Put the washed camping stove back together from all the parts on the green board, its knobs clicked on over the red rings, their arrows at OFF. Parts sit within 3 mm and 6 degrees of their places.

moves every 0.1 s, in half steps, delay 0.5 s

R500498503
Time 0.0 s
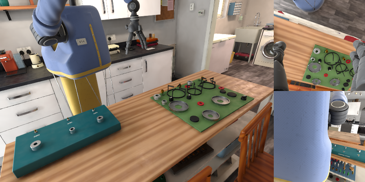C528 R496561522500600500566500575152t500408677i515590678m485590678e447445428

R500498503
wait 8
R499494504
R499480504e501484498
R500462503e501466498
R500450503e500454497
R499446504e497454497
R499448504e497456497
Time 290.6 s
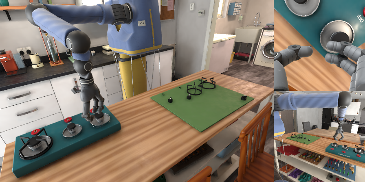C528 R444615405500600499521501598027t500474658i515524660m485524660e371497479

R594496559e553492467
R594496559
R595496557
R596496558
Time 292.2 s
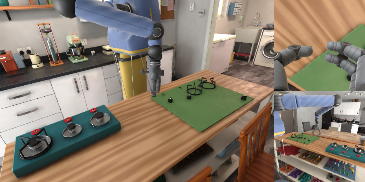C528 R525615453499600499523501597027t500474658i515524660m485524660e426489451

R594498559e600510498
R594496559e598508502
R594496559e599506506
R594498559e599508511
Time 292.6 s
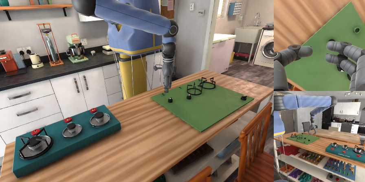C528 R545615465499600500523500597027t500474658i515524660m485524660e448488447

R595496557e603510515
R594498559e602512519
R595500557498502499500e600510522
R595504557e596514525
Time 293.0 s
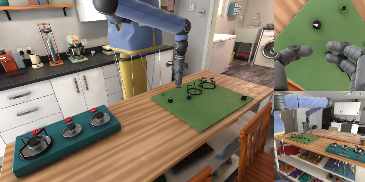C528 R565615477500600500524500597027t500474658i515524660m485524660e471489446

R593510556e593522528
R587524556e589530531
R569540545e575536528
R546546530e547538517
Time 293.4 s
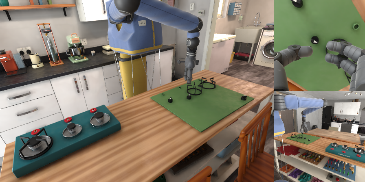C528 R586615489500600500524500597027t500474658i515524660m485524660e494490450

R522544515e524538509
R506532505e506526501
R501518503
hold
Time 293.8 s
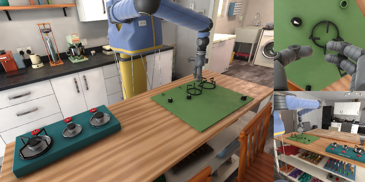C528 R605619501499600500525500597027t500474658i515524660m485524660e516494457

hold
hold
hold
hold
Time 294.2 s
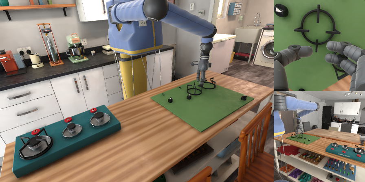C528 R612628505499600500525500597027t500475658i515524660m485524660e523500460

R499500502
R500500500
hold
R499498502
hold
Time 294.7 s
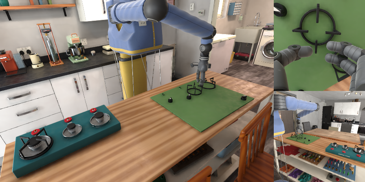C528 R612629505500600500525500597027t500475658i515524660m485524660e523501460

hold
R501504498t500505500i500496500m500496500
R498512495m500495500
R498520495t500505500i500496500m500495500
R499524497t500503500i500496500m500495500
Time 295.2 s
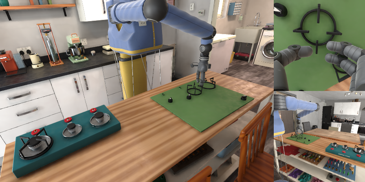C528 R611629504500600500525500597027t500475658i515524660m485524660e523501459

R502520501t500503500i500496500m500495500
R501510503i500496500m500495500
R500502504t500503500i500496500m500495500
Rt500504500i500496500m500495500
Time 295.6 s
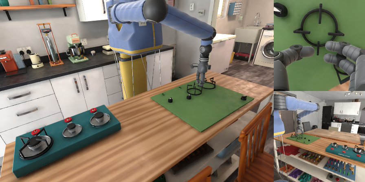C528 R611631503500600500525500597019t500479658i515521660m485520660e523502459

Rt500504500i500496500m500495500
Rt500504500i500496500m500495500
Rt500504500i500496501m500501500
Rt500499500i500495501
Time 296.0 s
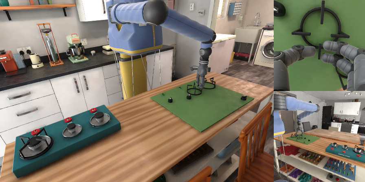C528 R611635503500600500525500597011t500482659i515516660m485515660e523505459

Rt500500499i500500499m500498499
Rt500505496i500496497m500493497
Rt500512493i500492494m500489495
R501492503t500515491i500489493m500488493
R501486503i500490494m500489494
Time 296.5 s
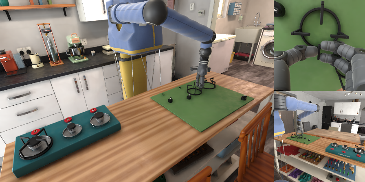C528 R611635503500600500525500597003t500486659i515511661m485512661e523505459

R501472503502500501500i500489494m500488494
R499458502504500502500
R491434496505500503500e483462494
R480416491505500503500e469446490
R459410479505500503500
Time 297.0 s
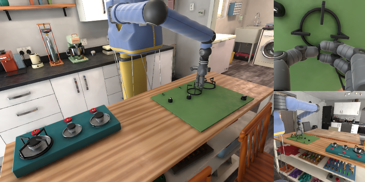C528 R611635503500600500525500597000t500488658i515510659m485509660e523505459

R440418468505500503500e431446479
R422434455505500504500e420428478
R412452452505500504500e414436480
R406468450e404458479
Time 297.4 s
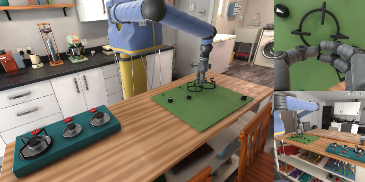C528 R610626503499600502525498597000t500488658i515510660m485509659e520500458

R403480448e397480479
R404486446501498503500e397490481
R403492448e399496484
R403496448e393496488
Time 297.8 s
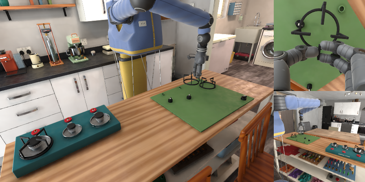C528 R598610496498600505524495597000t500488658i515510660m485509660e506486454

R403494448e393498492
R402496450e398502497
R403496448499498502500e396502500
R403498448e396502505
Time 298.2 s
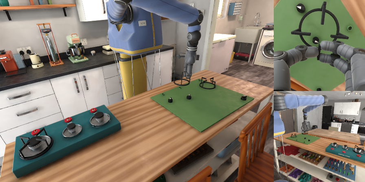C528 R578605484497600507524494597000t500488658i515510660m485509660e484479449

R403496448e396504509
R405496449e399506513
R405496449e402506516
R405496449500498500500e407504521
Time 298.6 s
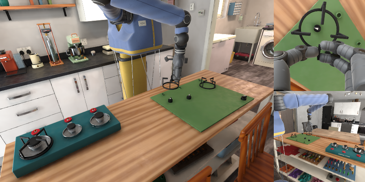C528 R557605472497600507524494597000t500488658i515510660m485509660e461478448

R403496448
R403496448
R403496448t500512493i500488493
R402498450e425508529
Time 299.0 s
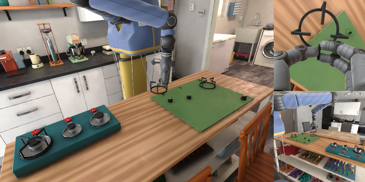C528 R536605460497600507523494597000t500488658i515510660m485509660e438479450

R402496450
R405494449499498502500
R405496449
R404496446e439512531
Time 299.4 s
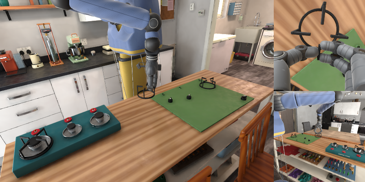C528 R515605448498600507522494597000t500488658i515510660m485509660e416481455

R403496448
R405496449
R405496449
R403496448498498504500
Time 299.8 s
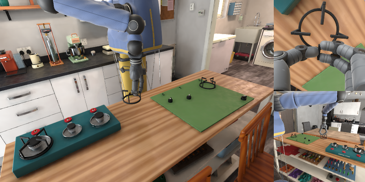C528 R491605435498600507521493598000t500488658i515510660m485509660e395484464

R403496448
R403496448
R405498449
R405502449e480510515
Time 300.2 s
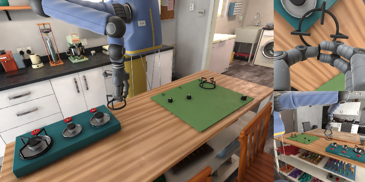C528 R473605425498600507521493598000t500488658i515510660m485509660e385487469

R405506447499498502500e487510509
R407512448e490510507
R412520452e497510501
R431532463e504510495
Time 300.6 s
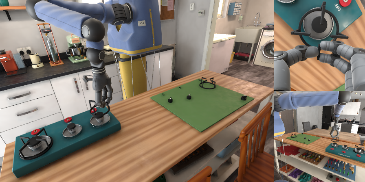C528 R451605413497600507520493598000t500488658i515510660m485509660e375491476

R454538476e508508493
R479532488
R496520498
R503508504
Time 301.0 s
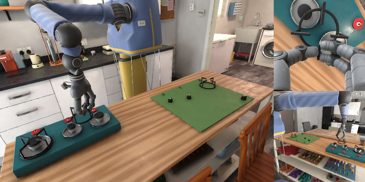C528 R428609400497600508519493598000t500488658i515510660m485509660e370494479

hold
hold
hold
Ri500488492
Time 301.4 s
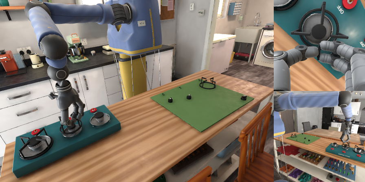C528 R420616395497600508519493598000t500488658i515510660m485509660e371495478

hold
R503494504
hold
hold
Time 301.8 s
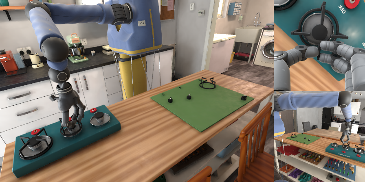C528 R420617395496600507519494598000t500488658i515510660m485509660e371496478

hold
R500496504500498500500
R499496506499496497500
R499498506499494497500
R498502504
R501506503
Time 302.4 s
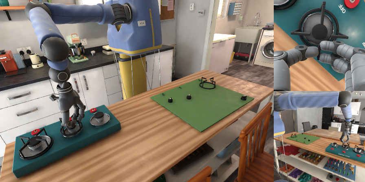C528 R420617395496600507519494598000t500488658i515510659m485509660e371496478

R501508503
R501506503
R500506504
R500506504
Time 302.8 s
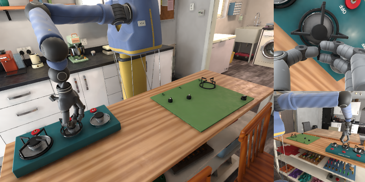C528 R420618395498600507516494598000t500488658i515510659m485509660e370496479

R500508504
R501506503
R501506503
R501502503
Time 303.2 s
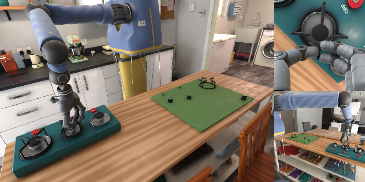C528 R420620395498600507516494598000t500488658i515510659m485509660e371497479

hold
hold
R500496504t500511495i500489492m500490494
Rt500505498i500495497m500495498
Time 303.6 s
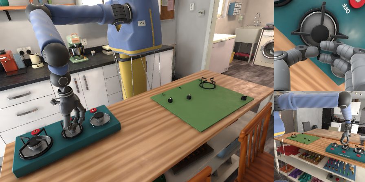C528 R420623395498600507516494598000t500488658i515510659m485509660e371497478

R501496503t500499500i500501500m500500501
Rt500498499i500502500m500502500
Rt500497499i500503499m500503499
Rt500497499i500503499m500504499
Rt500490501i500509500m500511500
Rt500490501i500511501m500512501
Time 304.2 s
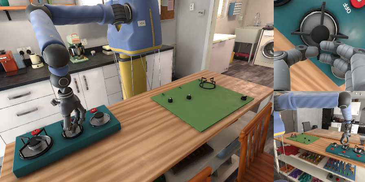C528 R420624395498600507516494598000t500487658i515510659m485509660e371498478

R500496504501500498500
Rt500497500m500505500
R501496503
hold
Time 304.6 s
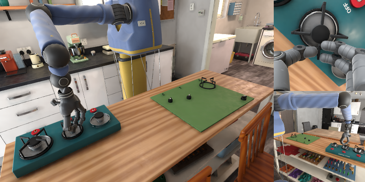C528 R420624395498600507516494598006t500484658i515513659m485512660e372497478

hold
hold
R500494504
R500488504
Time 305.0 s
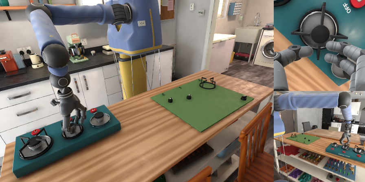C528 R420624395498600507516493598027t500474659i515524660m485524660e371498478

R501482503
R503472504497500501500
R506462507496500500500
R527464522494500499500
R557474540495500497500
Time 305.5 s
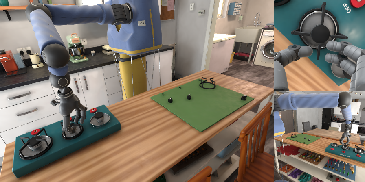C528 R420623395498600507516493598027t500474659i515524660m485524660e371498478

R582482551495500497500
R594490559495498497500
R597496561496496498500
R597498563498494499500e522490481
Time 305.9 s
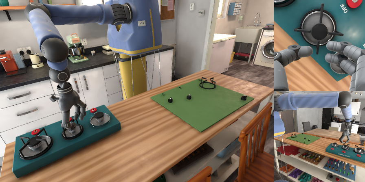C528 R421617396498600505516496599027t500474659i515524660m485524660e369497480

R597498563501492498500e529484476
R597496561501490498500
R597496561501490498500
R598498563501490498500
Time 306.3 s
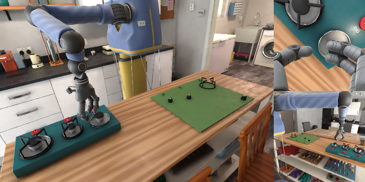C528 R441615408499600500515500599027t500474659i515524660m485524660e368498481

R597498563503490499500e550486464
R597496561503490499500e558482461
R597496561501490498500e562484461
R597496563501490498500e562488462
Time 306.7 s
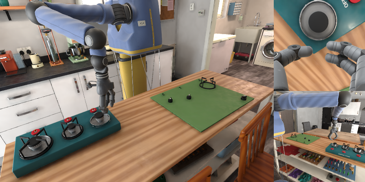C528 R459615419500600499509501600027t500474659i515524660m485524660e372495477

R597496561501490498500e566490462
R596498560500490500500e573494461
R597496563500490500500e579490462
R597496563501490498500e585490465
